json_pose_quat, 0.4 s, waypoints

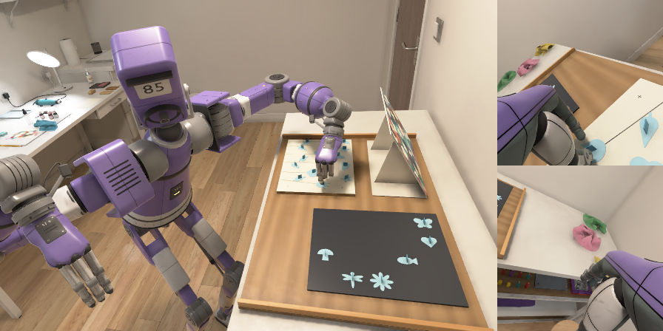R 316 -367 1117, 0 0 -100, 100 0 0, 96, tips 15 -12 123, 21 106 124, 4 106 125, -13 107 122. L 390 329 931, 1 -8 -100, -30 95 -8, 5, tips 15 -31 124, 16 -61 125, 7 -42 70, -10 -40 63. Camera 850 -427 1587, -61 57 -55, 74 66 -13
{"right": {"position": [0.316, -0.367, 1.117], "rotation": [0.000, 0.707, 0.707, 0.000], "gripper": 0.096, "thumb": [0.015, -0.012, 0.123], "index": [0.021, 0.106, 0.124], "middle": [0.004, 0.106, 0.125], "ring": [-0.013, 0.107, 0.122]}, "left": {"position": [0.390, 0.329, 0.931], "rotation": [0.001, -0.152, 0.988, -0.039], "gripper": 0.005, "thumb": [0.015, -0.031, 0.124], "index": [0.016, -0.061, 0.125], "middle": [0.007, -0.042, 0.070], "ring": [-0.010, -0.040, 0.063]}}

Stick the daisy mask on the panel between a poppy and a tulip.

{"left": {"position": [0.397, 0.297, 0.958], "rotation": [0.000, -0.259, 0.965, -0.038], "gripper": 0.007, "index": [0.015, -0.063, 0.125], "middle": [0.007, -0.043, 0.074], "ring": [-0.010, -0.041, 0.065]}}
